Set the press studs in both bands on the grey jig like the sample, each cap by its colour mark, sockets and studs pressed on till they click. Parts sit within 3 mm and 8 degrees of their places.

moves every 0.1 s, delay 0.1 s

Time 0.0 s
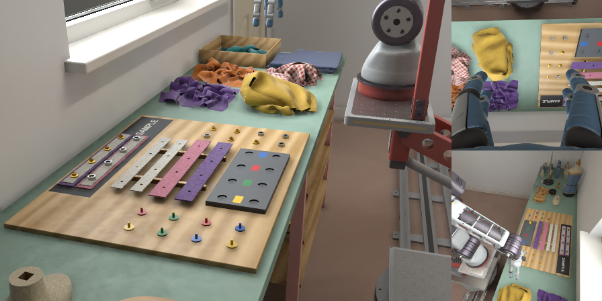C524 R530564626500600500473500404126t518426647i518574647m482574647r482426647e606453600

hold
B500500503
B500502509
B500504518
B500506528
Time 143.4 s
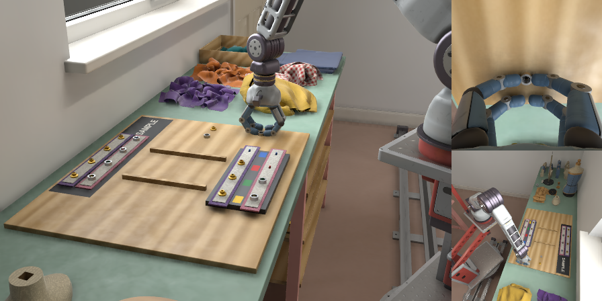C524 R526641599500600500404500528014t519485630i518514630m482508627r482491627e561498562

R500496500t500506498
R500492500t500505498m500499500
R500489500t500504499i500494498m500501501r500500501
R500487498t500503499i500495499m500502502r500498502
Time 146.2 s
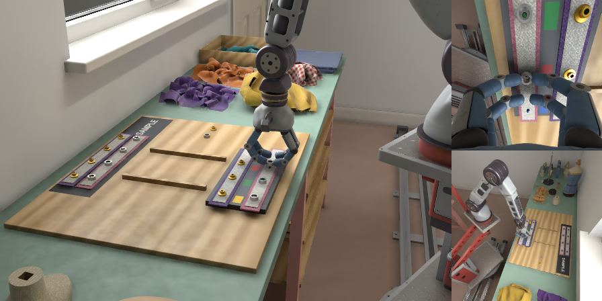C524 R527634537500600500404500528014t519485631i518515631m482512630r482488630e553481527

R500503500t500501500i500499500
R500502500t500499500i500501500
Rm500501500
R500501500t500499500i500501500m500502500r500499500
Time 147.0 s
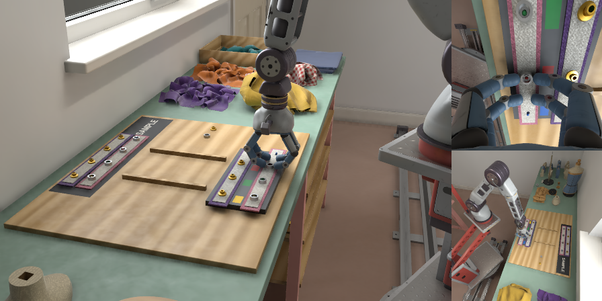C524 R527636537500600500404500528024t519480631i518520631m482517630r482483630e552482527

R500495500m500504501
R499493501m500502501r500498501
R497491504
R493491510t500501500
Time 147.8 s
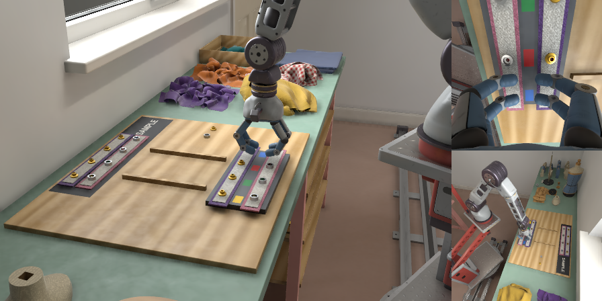C524 R517631551500600500404500528025t519480630i518520631m482520631r482480631e554483532

R471500541
R471500541
R471500541
R472500541
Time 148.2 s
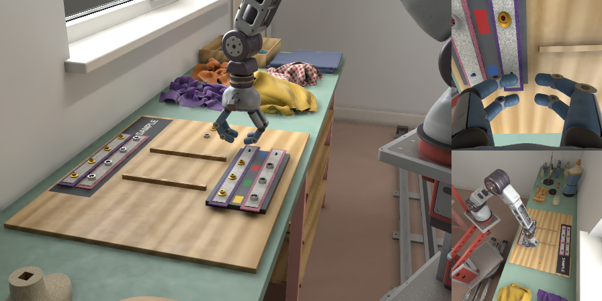C524 R506631567500600499404500528025t519480630i518520631m482520631r482480631e551490540

R472500541
R471500541
R472500539
R476502534
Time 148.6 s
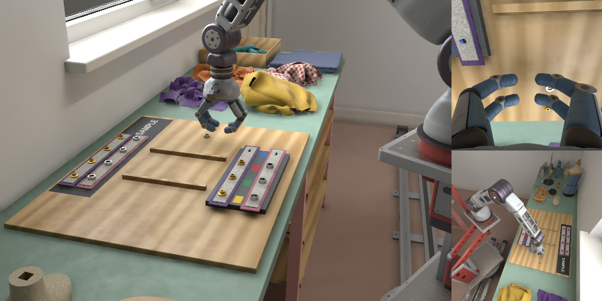C524 R494631585500600499404500527025t519480630i518520631m482520631r482480631e547500548

R481506528
R487509519
R493510509
R498508503
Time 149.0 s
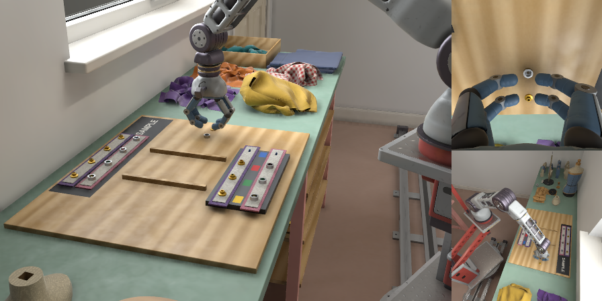C524 R488635594500600499404500527025t519480630i518520631m482520631r482480631e545508553

hold
hold
hold
R500506500
R500512500
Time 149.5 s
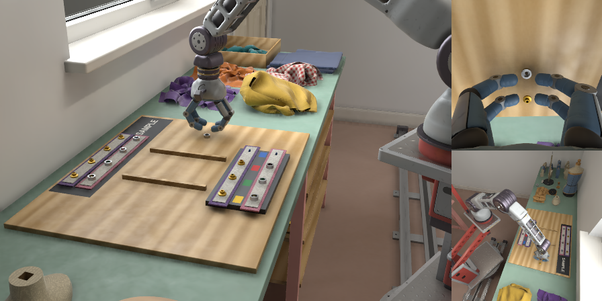C524 R488635594500600500404500527025t519480630i518520631m482520631r482480631e544509553

R500512500
R500509500t500502500i500498500m500498500r500502500
R500506500t500505500i500495500m500495500r500505500
R500503500i500495500m500495500r500505500
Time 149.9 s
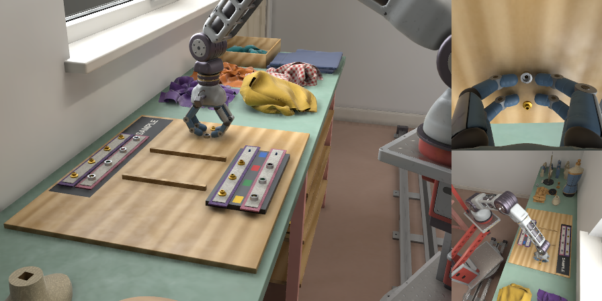C524 R488640594500600500404500527023t519481630i518520631m482519631r482480631e543512554

R500501500t500504500i500495500m500495500r500505500
Rt500503500
Rt500499500i500497499m500498499r500502499
Rt500501498i500494497m500496497r500504497
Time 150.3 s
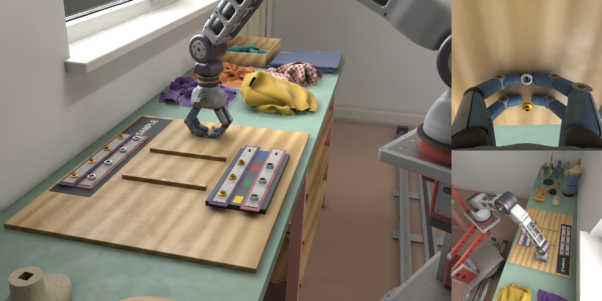C524 R488640594500600500404500528015t519485631i518516631m482514631r482485631e543512554

Rt500503497i500491495m500493496r500507496
Ri500493497m500494497
Rt500506498i500492497m500495498r500506498
R500496500m500497499
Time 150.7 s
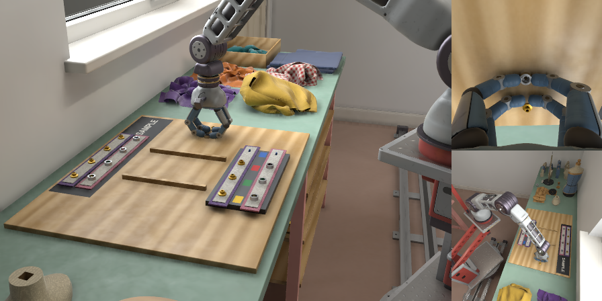C524 R488641594500600500404500528014t519484629i518514630m482508627r482491627e543512554

R500492500t500506498i500492497m500497500
R500488500t500502499i500496499m500502502r500497502
R501485499t500501500i500498500m500504503r500496503
R508482493r500496503
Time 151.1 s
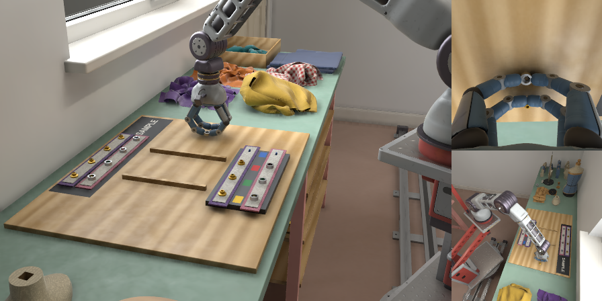C524 R488637594500600500404500527013t519485630i518514631m482507628r482492628e544509553

R517482486
R527488477m500502501r500498501
R536496470t500501499i500498499
R540499466
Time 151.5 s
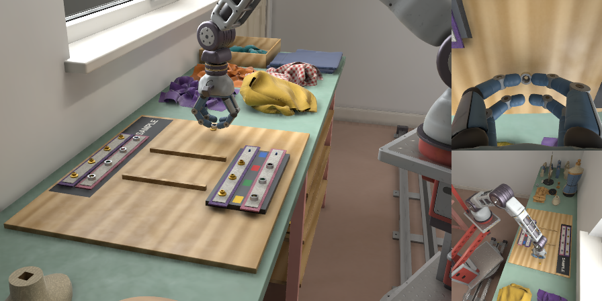C524 R497631586500600500404500528014t519484631i518514631m482511630r482489630e550497548

R540499466
R540500466
R540500467
R539500468
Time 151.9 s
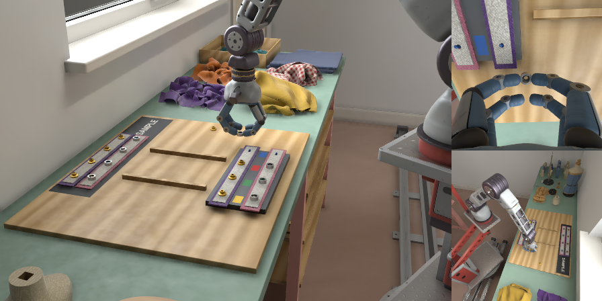C524 R517631570499600500404499528015t519484631i518514631m482511630r482488630e556486542

R537500470
R531501474
R524502480
R516504487
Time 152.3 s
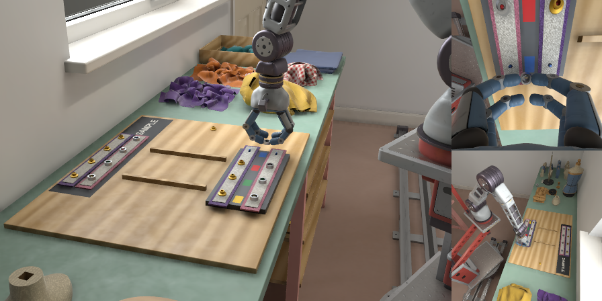C524 R529631559500600500404500528015t519484631i518514631m482511630r482488630e560481539

R509505493
hold
hold
R500500500
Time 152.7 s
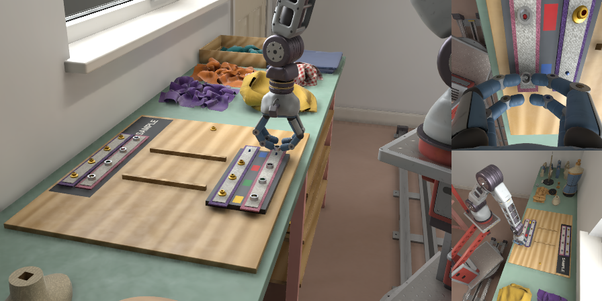C524 R533633556500600500404500528015t519484631i518514631m482511630r482488630e560481539

hold
hold
R499503500
R499506500
R500506500
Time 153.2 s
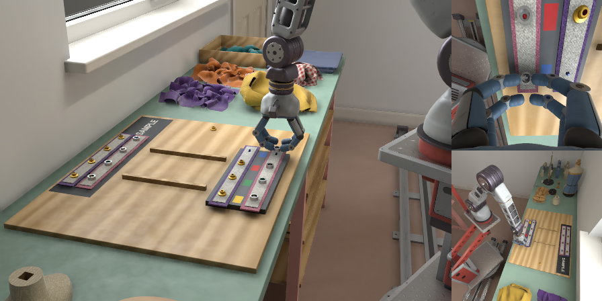C524 R533634556500600500404500528015t519484631i518514631m482511630r482488630e559482539

R500504500t500501500
R500504500i500499500
R500503500t500499500i500501500
Rm500501500r500499500
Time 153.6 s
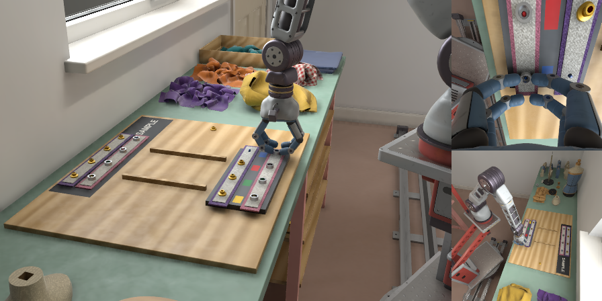C524 R533636556500600500404500528016t519483631i518515632m482511630r482488630e558483540

Rt500499500i500501500m500502500r500498500
Rt500499500i500501500
Rt500497500i500503500m500504500r500496500
Rt500495499i500505499m500507500r500493500
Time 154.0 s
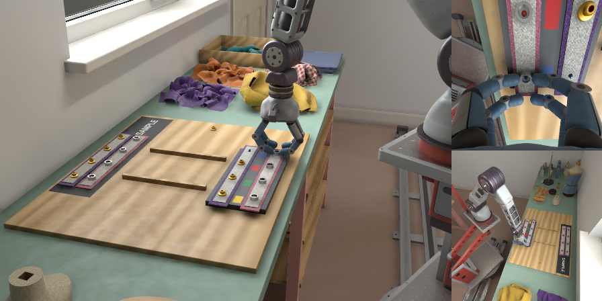C524 R533636556500600500404500528020t519481631i518517631m482514630r482485630e558483540

R500499500t500497499
R500496500t500499500m500505500
R499492501
R497491504
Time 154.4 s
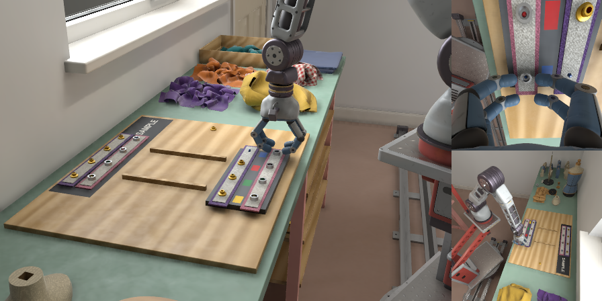C524 R533634557500600500404500528026t519479631i518520631m482520630r482480630e559482539

R493492510
R487495517
R480497525
R475499532
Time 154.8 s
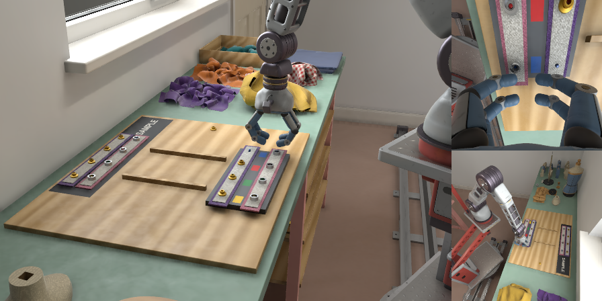C524 R526631565500600500404500528026t519479631i518521631m482520630r482480630e560483541

R471500537
R470500538
R470500538
R470500538
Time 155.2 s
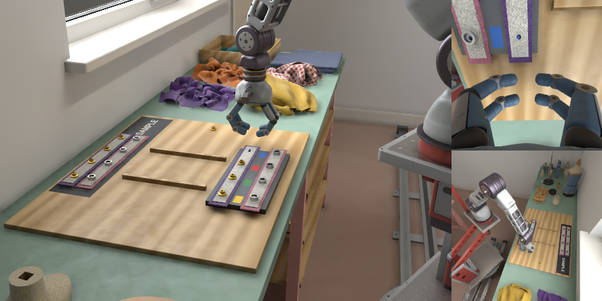C524 R513631582500600499404500528026t519479631i518521631m482520630r482480630e556490548

R470500538
R471500538
R471501537
R471501536
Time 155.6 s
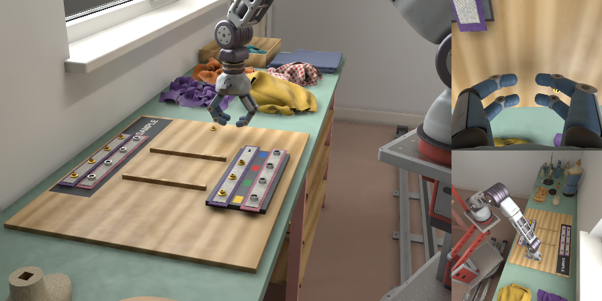C524 R501631597500600499404500527026t519479631i518521631m482520630r482480630e552501555

R475502532
R480505525
R487508517
R493510508
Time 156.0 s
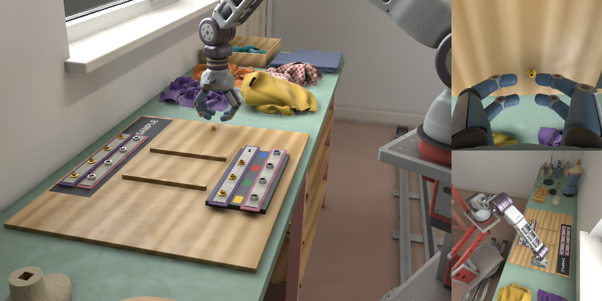C524 R492634608500600499404500528026t519479631i518521631m482520630r482480630e548511560

R498508502
hold
R500501500
hold
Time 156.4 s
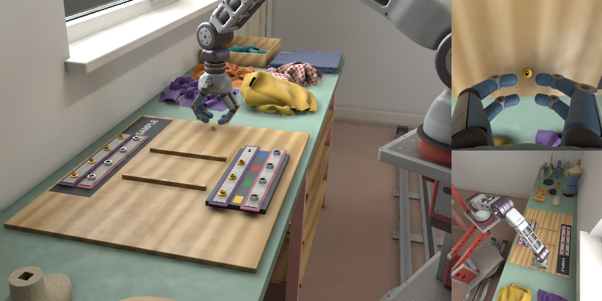C524 R492635608500600500404500527026t519479631i518521631m482520630r482480630e548513561

hold
R500506500
R500511500
R500512500
R500509500t500504500i500498500m500499500r500501500
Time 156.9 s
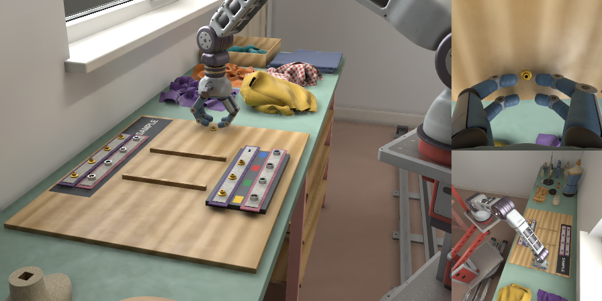C524 R492639608500600500404500527026t519479631i518521631m482520630r482480630e547515562

R500506500t500507500i500495500m500495500r500505500
R500503500
Ri500495500m500495500r500505500
Rt500502500i500495500m500495500r500505500
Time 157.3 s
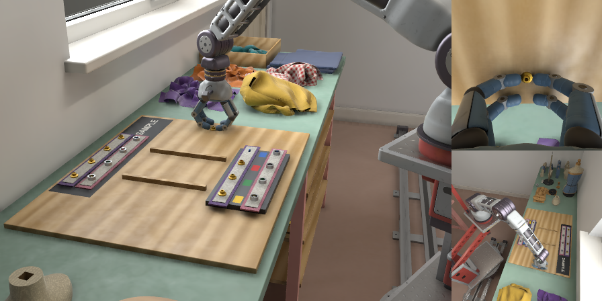C524 R492640608500600500404500527015t519486631i518516631m482516630r482484630e547516562

Rt500502500
Rt500498500i500499500m500499500r500501500
Rt500500498i500496497m500498498r500502498
Rt500501498i500495497m500497498r500503498
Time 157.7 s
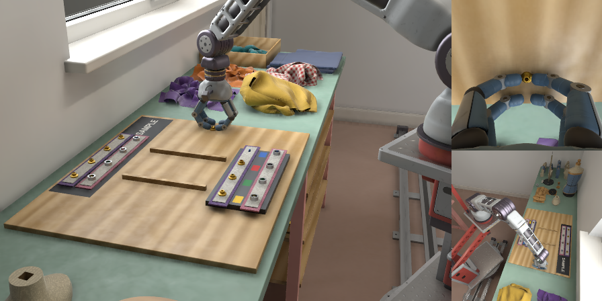C524 R492640608500600500404500528014t519485630i518514630m482513630r482487630e547516562

Rt500504499i500494498m500495498r500505498
R500497500i500495499
R500492500
R500488500t500504498i500494498m500498500r500502500
